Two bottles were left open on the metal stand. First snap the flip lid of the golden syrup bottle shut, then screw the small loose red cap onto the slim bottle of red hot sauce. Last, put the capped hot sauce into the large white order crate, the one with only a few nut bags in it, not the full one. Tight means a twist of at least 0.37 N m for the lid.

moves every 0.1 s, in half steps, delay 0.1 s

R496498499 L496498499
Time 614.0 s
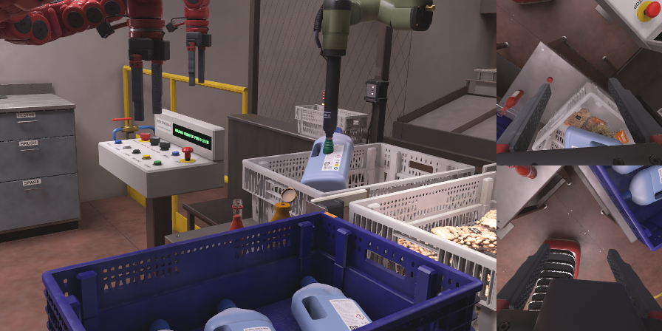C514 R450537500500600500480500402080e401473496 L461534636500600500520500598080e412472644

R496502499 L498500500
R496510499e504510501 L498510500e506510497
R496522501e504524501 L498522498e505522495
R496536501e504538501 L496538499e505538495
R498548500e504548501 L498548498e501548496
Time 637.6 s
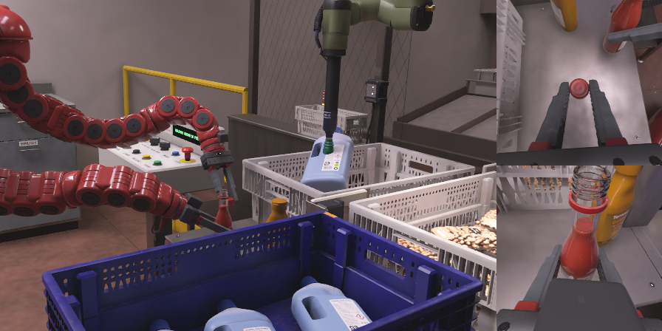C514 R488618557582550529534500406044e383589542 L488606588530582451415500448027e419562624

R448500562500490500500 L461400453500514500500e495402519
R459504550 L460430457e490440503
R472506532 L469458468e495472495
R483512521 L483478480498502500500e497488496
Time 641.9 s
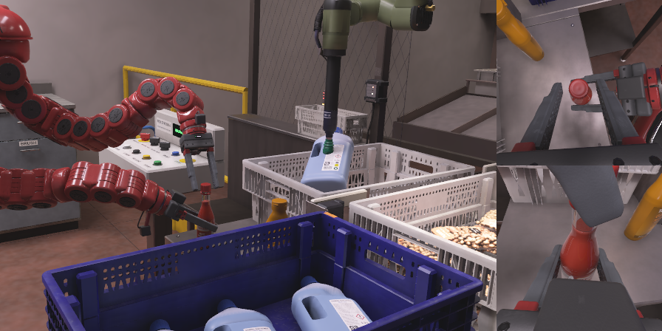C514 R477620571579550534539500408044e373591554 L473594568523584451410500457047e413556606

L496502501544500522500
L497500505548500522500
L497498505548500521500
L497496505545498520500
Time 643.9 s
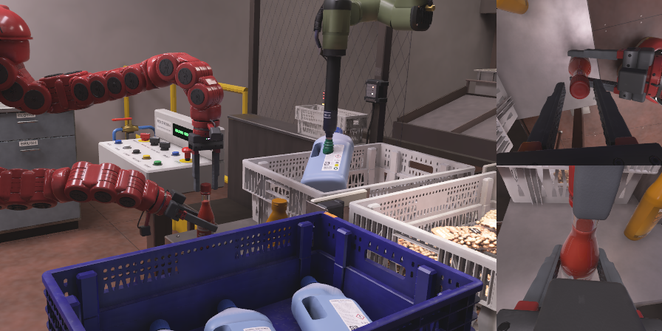C514 R477620571579550534539500408044e373591554 L473595570500600500410500456031e428525591

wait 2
L498498500
L498500500
L498502500500514500500
L496502501500540500500
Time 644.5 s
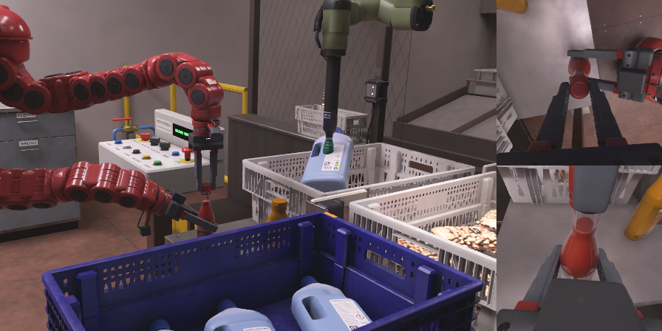C514 R477620571579550534539500408044e373591554 L473595570500600500410500456027e428525591

L496502501500574500500
L496502501500602500500
L496504501502620500500
L496504501502628500500
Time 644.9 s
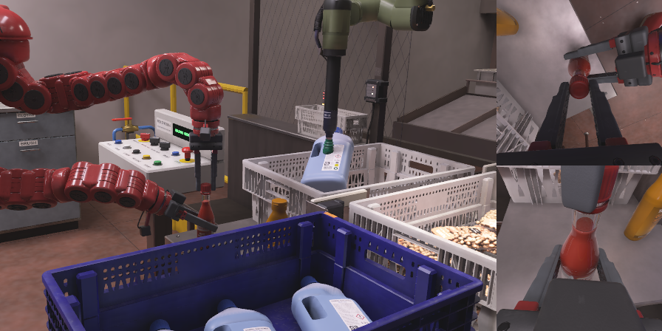C514 R477620571580550534539500408044e373591554 L473595570500600500400500493027e428525592

L496504501500630500500
L496504501500630502500
L496504501502630502500
L494504501502630500500
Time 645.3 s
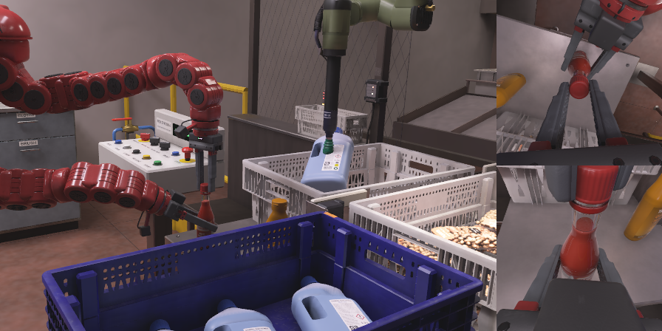C514 R477620571580550534539499408044e373591554 L473595570501600499425501567027e428526592

L494504501502630500500
L494504503502630502500
L496504503502630502500
L496504503502630502500
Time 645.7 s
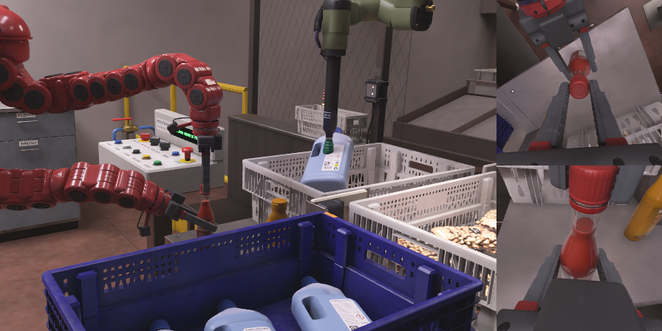C514 R477620571580550534539499408044e373591554 L473595569501600500497500600027e428526592

L494504503502630500500
L494504503502630500500
L495504505502630500500
L497504505502630500500
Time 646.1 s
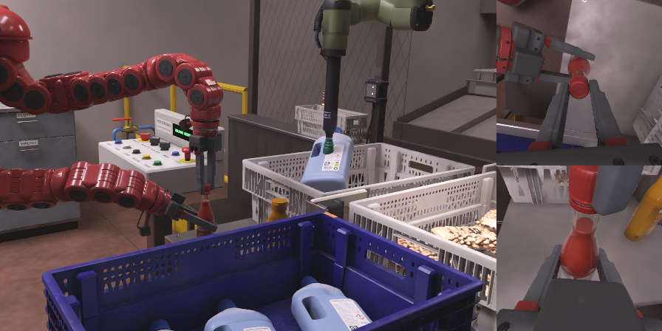C514 R477620571580550534540499408044e373591554 L473595569501600499570500571027e428526592

L497504505502630500500
L499504504502630500500
L499504504502630500500
L499504504502630500500
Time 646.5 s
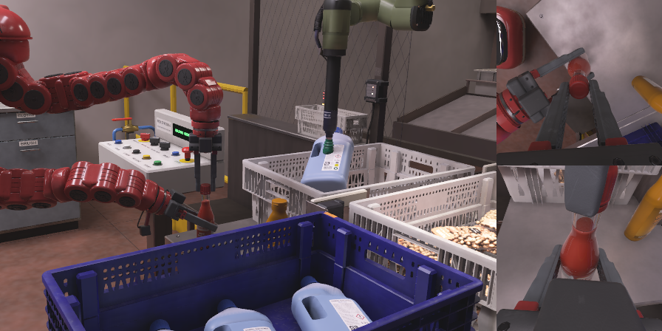C514 R477620571580550534540499408044e373591554 L473595569500600499600500498027e428526592

L499504504502630500500
L499504504502630498500
L499504504502620498500
L499504504502604498500
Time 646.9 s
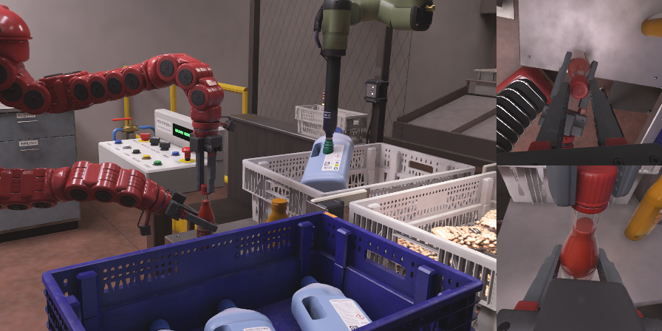C514 R477620571579551534539499408044e373591554 L473595569500600499568500427027e428526591

L498502502502576500500
L498502502502544500500
hold
hold
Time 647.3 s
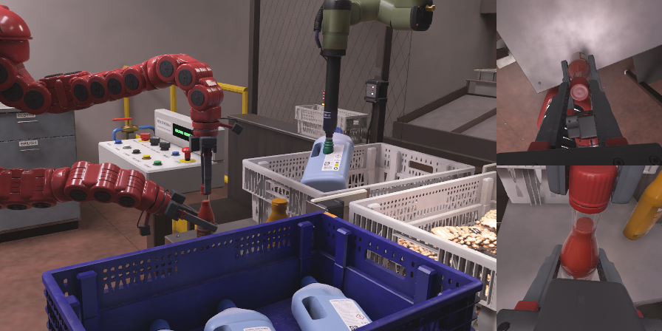C514 R477620571580550533538500407044e373591555 L473595569501600500526500403027e428526591

L494502503
hold
hold
hold
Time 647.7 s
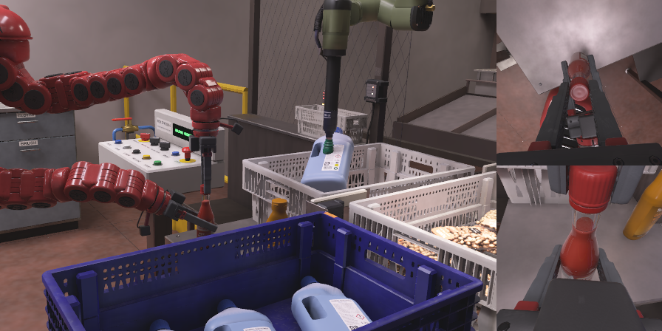C514 R477620571580550532538500407044e373591555 L473595569501600500524499403027e428526591

R500500500500496500518 L496502503500506502519
hold
hold
R498496500 L496500501502502500500
